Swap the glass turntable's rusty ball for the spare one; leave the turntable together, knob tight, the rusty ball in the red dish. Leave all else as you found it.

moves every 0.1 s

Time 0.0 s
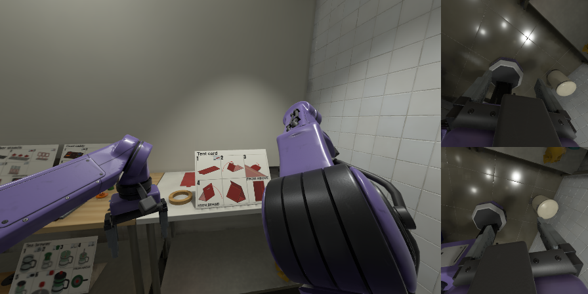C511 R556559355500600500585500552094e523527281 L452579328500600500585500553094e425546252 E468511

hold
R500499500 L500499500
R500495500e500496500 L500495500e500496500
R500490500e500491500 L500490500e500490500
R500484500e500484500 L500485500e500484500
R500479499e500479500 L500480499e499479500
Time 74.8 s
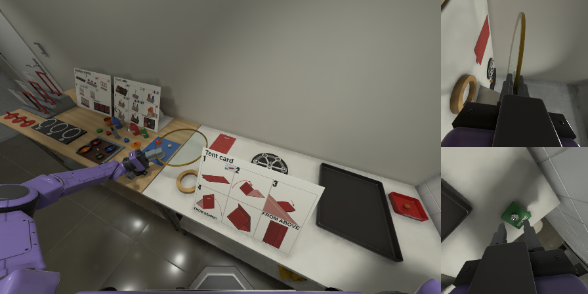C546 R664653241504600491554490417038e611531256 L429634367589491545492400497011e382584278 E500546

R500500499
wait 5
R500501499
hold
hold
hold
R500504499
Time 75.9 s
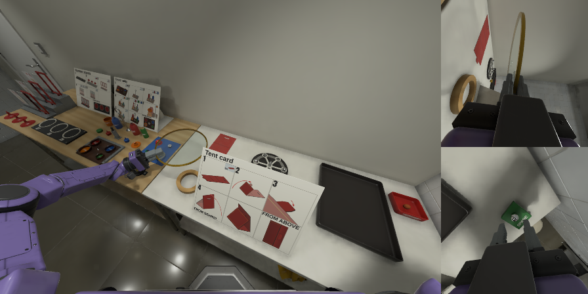C546 R663653241504600491554490417038e611532256 L429634367589491545492400497011e382584278 E500546

R501510498
R502519497
R503526496
R502528497
R501526497
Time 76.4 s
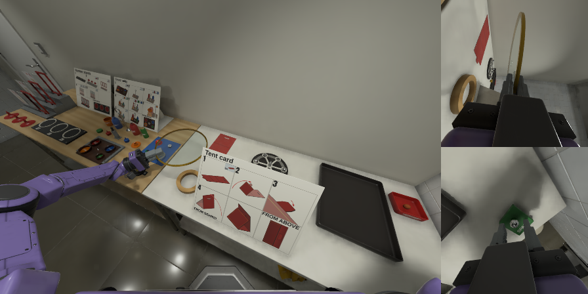C546 R664661240503600491555491417038e616536256 L429634367589491545492400497011e381584278 E500546

R501518498
R500511498
R500505499
hold
hold
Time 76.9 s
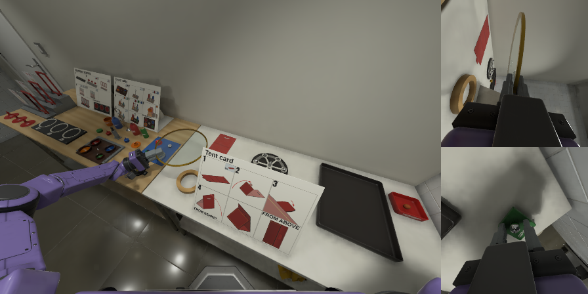C546 R664665240504600491554490417038e618539255 L429634367589491545492400497011e382584278 E500546

R500501499500500500462
hold
R500500499
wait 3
R500497499
R500494499
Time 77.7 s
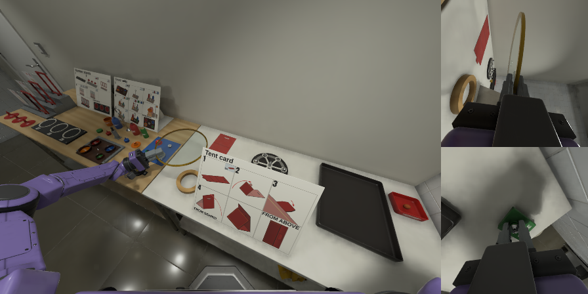C546 R664665240504600491554490417020e618539255 L429634367589491545492400497011e382584278 E500546

R500489500
R499484502500499500500
R495478509500497500500
R489474518500493501500
R481475532501488501500
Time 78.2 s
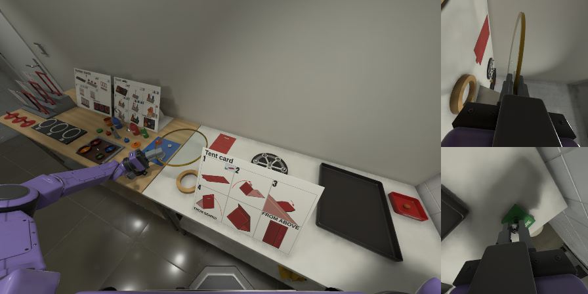C546 R663658242504600491557490418020e614534257 L429634367589491545492400497011e381584278 E500546

R474479544501484501500
R469486553501481501500
R466492558501480501500
R465497560501479501500
R465499561501478501500
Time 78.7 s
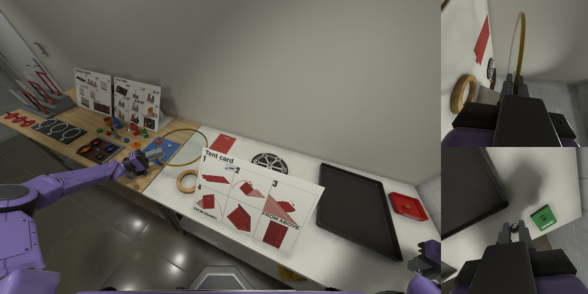C546 R651653263505600493575491435020e602527264 L429634367589491545492400497011e382584278 E500546

R465500561501478501500
R464500561502478501500
R464500562502478501500
R464500561502478501500
R464500562502478501500
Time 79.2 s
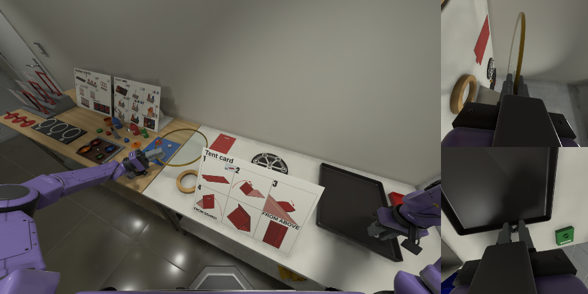C546 R636653288506600496592493461020e592526273 L429634367589491545492400497011e382584278 E500546

R464500561502478501500
R464499562502478501500e476506521
R464499561502478501500
R464499562502478501500
R464500562502478501500
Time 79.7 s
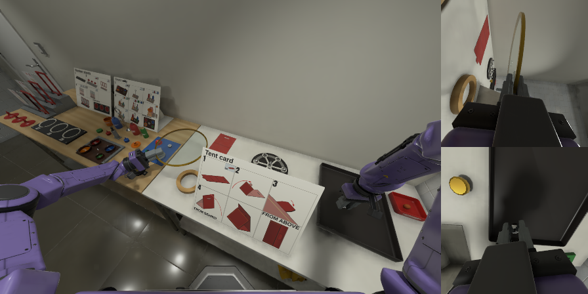C546 R622652313506600499599494491020e583528281 L429634367589491545492400497011e382584278 E500546

R464500562501478501500
R464499562501478501500
R464499561502478501500
R464499561502478501500
R464499561502478500500
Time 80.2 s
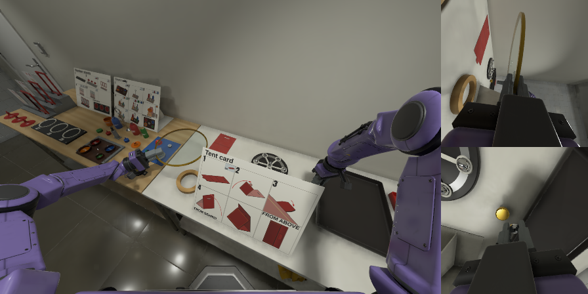C546 R607653338505600502598495521020e576534289 L429634367589491545492400497011e382584277 E500546

R464499561502478500500
R464499561502478501500
R464500561502479501500
R465501560502479501500
R466502557502480501500
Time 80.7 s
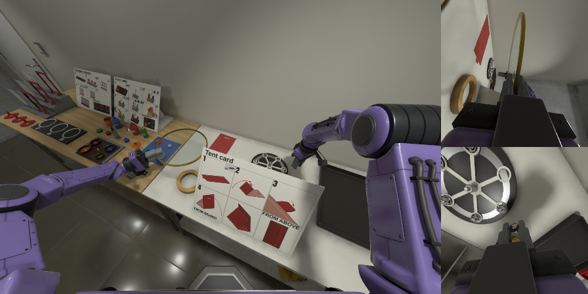C546 R592653363503600505587495549020e572545297 L429634367589491545492400497011e382584278 E500546

R469505552502481501500
R473507546502484500500
R480507535501488500500
R487506524501491500500
R493503513
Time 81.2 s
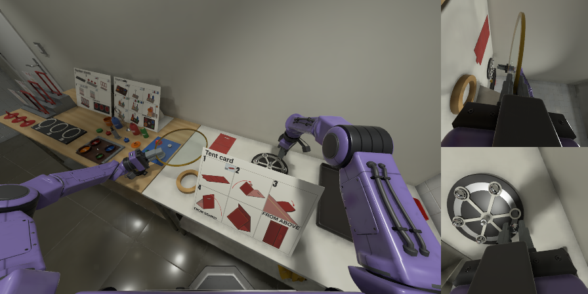C546 R581655380501600506574495567020e570561303 L429634367589491545492400497011e382584277 E500546

hold
hold
hold
hold
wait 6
R501504499
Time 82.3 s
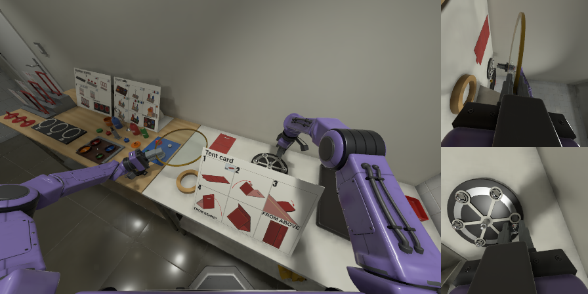C546 R580656382501600507573495568020e569563304 L429634367589491545492400497011e382584278 E500546

R501509500
R501517500
R501522501
R501522501
R501519500501500500500
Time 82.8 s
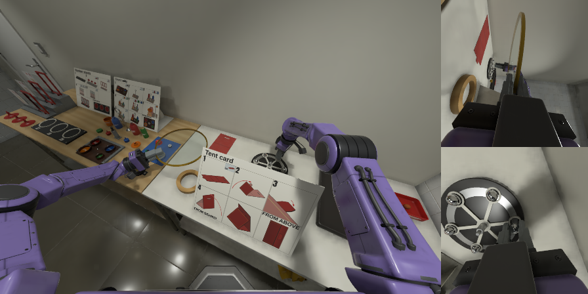C546 R580662383501600506573495568020e570569305 L429634367589491545492400497011e382584277 E500546

R501512500
R500507499501500500516
hold
hold
hold
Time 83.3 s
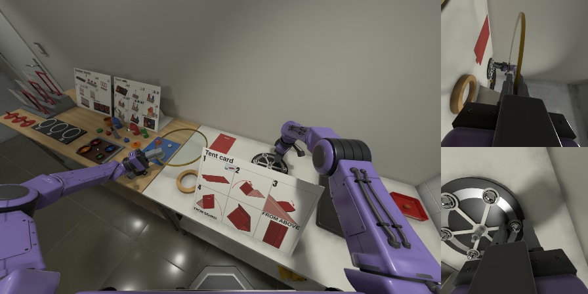C546 R580666383501600507573494568036e570571305 L429634367589491545492400497011e382584278 E500546

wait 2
R501497499
R501493499
R501487498500499500500
R502482496500498500518
R504477490499494500500e499475496
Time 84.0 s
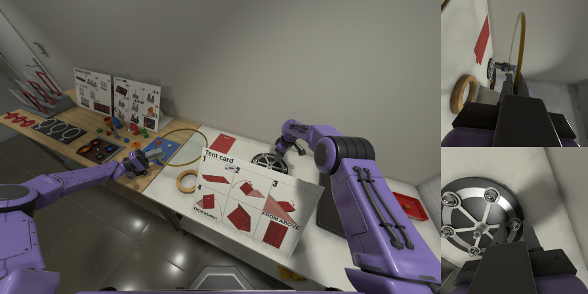C546 R581663382501600507572494569038e570568305 L429634367589491545492400497011e382584277 E500546

R507475483499490500500
R511476473499484500500
R515479465499479500500
R517486460498476499500
R517492458498474499500
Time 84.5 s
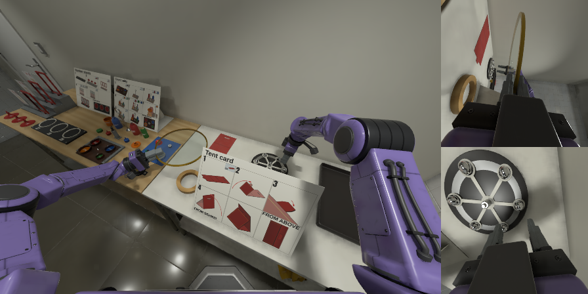C546 R585654373500600506556495583054e573553300 L429634367589491545492400497011e382584278 E500546

R517497457498474499500
R517499457498474500500
R517499458498474500500
R518499458497474499500
R518500458498474499500
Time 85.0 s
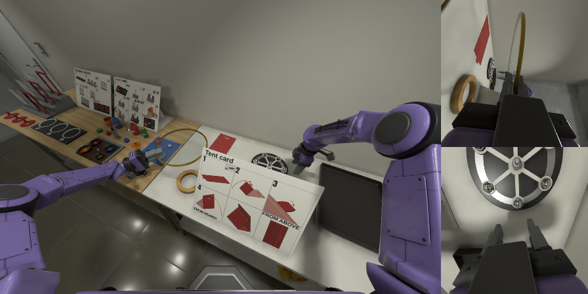C546 R592654356499600504522497597054e581542293 L429634367589491545492400497011e382584278 E500546

R518502458498475499500
R517503459498475499500
R516504461498477499500
R513504468498481500500
R510504477498487500500
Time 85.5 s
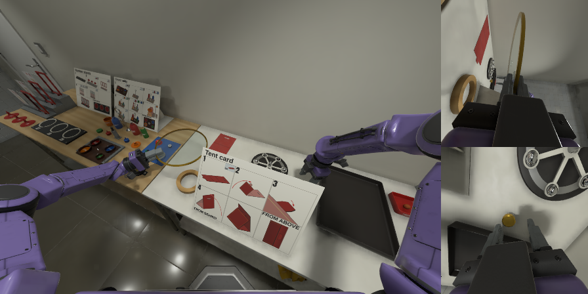C546 R599655340500600501489499599054e590537285 L429634367589491545492400497011e382584278 E500546

R505502487499492500500
R503501493
hold
hold
hold
hold
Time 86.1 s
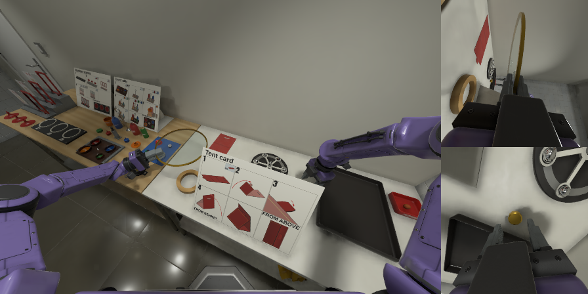C546 R601656337500600500482500598054e591536284 L429634367589491545492400497011e382584278 E500546

hold
B500500497
B500500489
B500500476
R502500498 L503496499 B500500462
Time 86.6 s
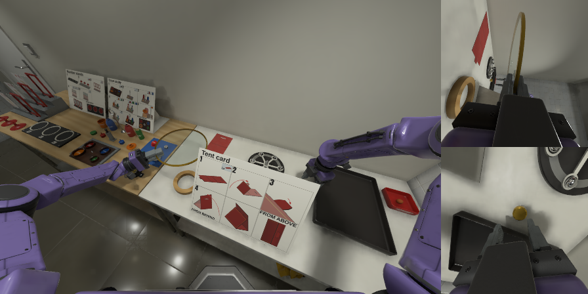C546 R601656337500600500482500598054e591536285 L429634367589491545492400497011e381584276 E500546

B500500450
R503500498 B500500440
L503496499 B500500432
R501499498 L502496499 B500500426
R501499498 B500500422
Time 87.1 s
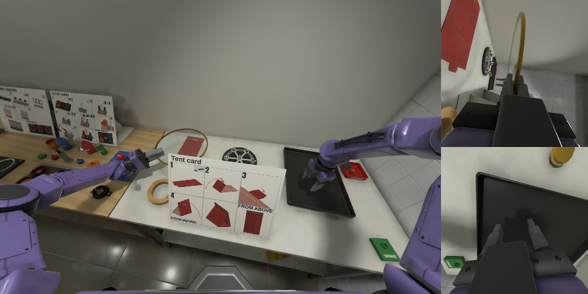C546 R601656337500600500482500598054e590536286 L430634367589491545492400497011e380584274 E500546

B500500419
B500500419
B500500421
B500500426
B500500433
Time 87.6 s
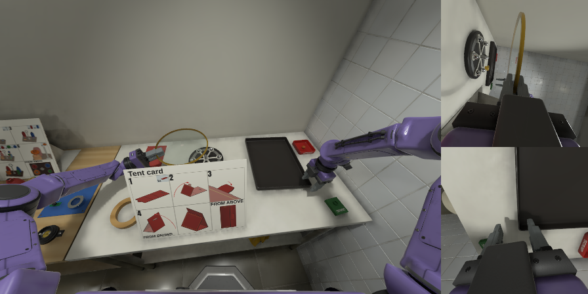C546 R601656337500600500482500598054e590536286 L430634367589491545492400497011e380584275 E500546

B500500442
L499497498502500498500 B500500452
R499499500 B500500464
B500500476
R498499500 L499497498502500497500
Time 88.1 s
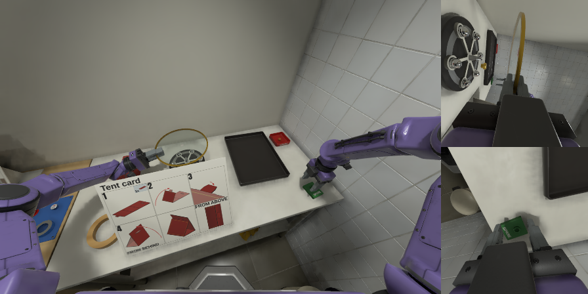C546 R601656337500600500482500598054e591536284 L429634367589492545493400496011e381584277 E500546

L498497497
hold
L499496498
R500500499
L502496499501500497500
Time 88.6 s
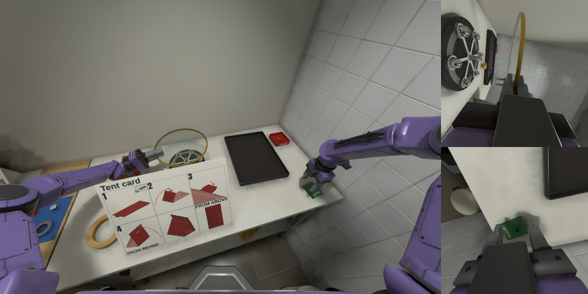C546 R601656337500600500482500598054e592536284 L429634367589491545492400496011e382584278 E500546

hold
hold
hold
R500499499500488500500 L500501499
R500500499500477500500 L501506499
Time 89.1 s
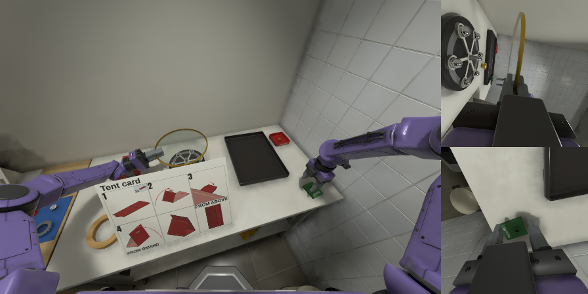C546 R601656337500600500476500597054e592536284 L429635367589491545492400497011e382584278 E500546

R501500499500467500500 L501513499
R501500499500464500500 L502519499
R501499499500463500500 L502524499501500498500
R500499500500462500500 L502527498
R500499499500462500500 L502527499
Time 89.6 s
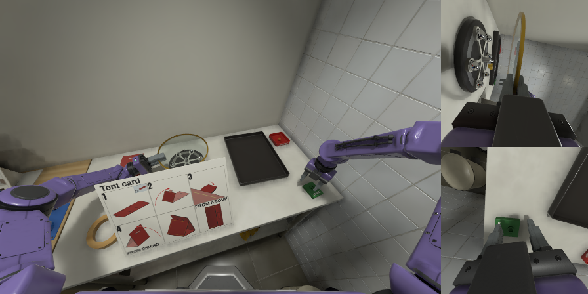C546 R601656337500600500432500573054e598538281 L429644367589492545493400497011e385590280 E500546

R500499499501462500500 L502525498
R500499499501463500500 L502521499501501498500
R500500499500464500500 L501514498
R500500499500469500500 L501507499
R501500499500475500500
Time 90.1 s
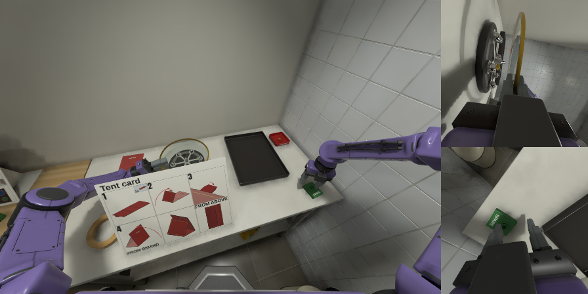C546 R600656337500600500405500532054e604541278 L430652367589493544493400497011e389597283 E500546

R501499499500485501500
hold
R500499499
R500500499500499500500
hold
hold
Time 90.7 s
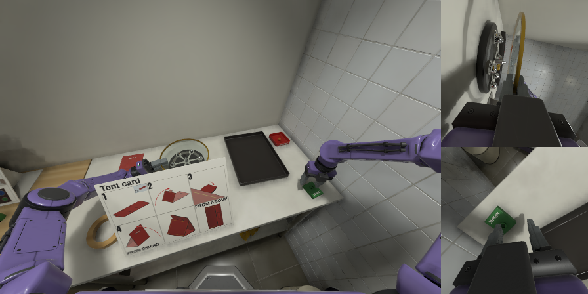C546 R601656337500600500402500522054e606542277 L430653367589493544493400497011e390598283 E500546

R500499499
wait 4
L501495498
L502494497
hold
L501495497502500497500
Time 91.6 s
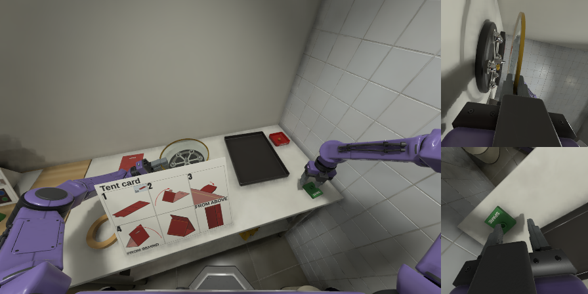C546 R601656337500600500402500522054e606542277 L430652367589493544493400497011e389597283 E500546

L501496498
hold
hold
L502498499
L502500499501500498500
L502504500500500500500
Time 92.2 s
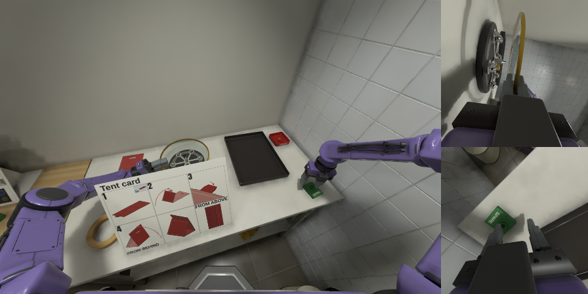C546 R601656337500600500402500522054e606542277 L430652367589493544494400497011e389597283 E500546

L501507500500500501500
L501509500500500502500
L501509499499500502500
L501508499498500503500
L501507499496500507510
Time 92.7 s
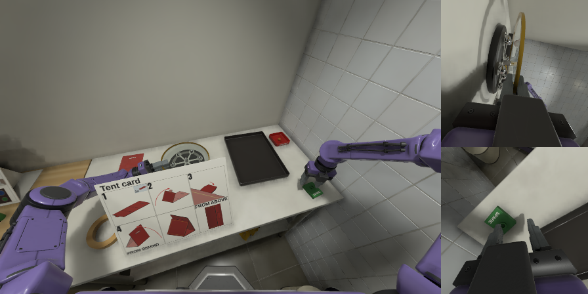C546 R601656337500600500402500522054e606542277 L430657367590501544501400501014e390597284 E500546

L501507498496500509504
L500510498495500511500
R500500500 L499510498495500512507
L498509499495500512500
L498507499495500510500
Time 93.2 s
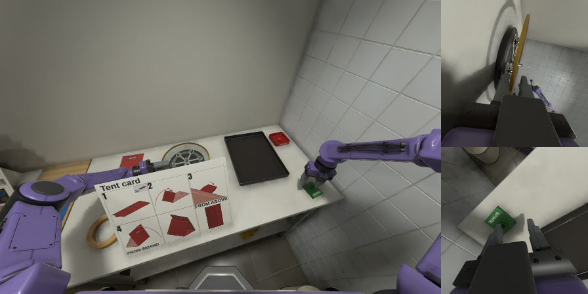C546 R600656337500600500402500522054e606542277 L430661367588518544516402508025e389591284 E500546

L498505499496500508500
L496503497
L493500496
L486498493
L479495490
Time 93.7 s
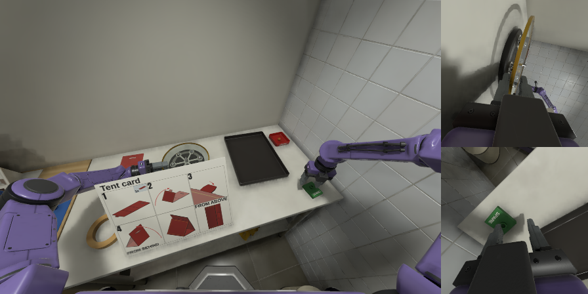C546 R600656337500600500402500522054e606542277 L427661366587524543521403511024e388588284 E500546

L474493487
L472489485
L474481487
L477473489500500500540
L482464491500500500540
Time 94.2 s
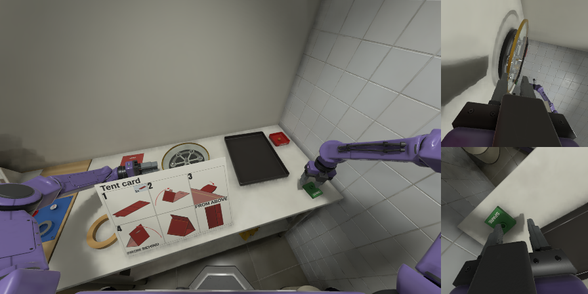C546 R600656337500600500402500522054e606542278 L417655361587524544522403511045e382584278 E500546

L487457493500500500540
L490452494500501500534
L492450496
L493450497e489474478
L495452497e491477481
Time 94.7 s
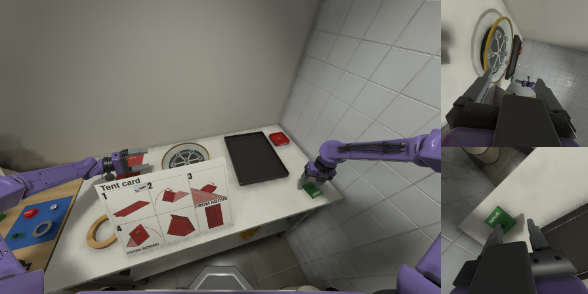C546 R600656337500600500402500522054e606542278 L413636359587524543522403511094e376573269 E500546

L496460497e493482484
L497470498e495488488
L498483499e498492493
hold
hold
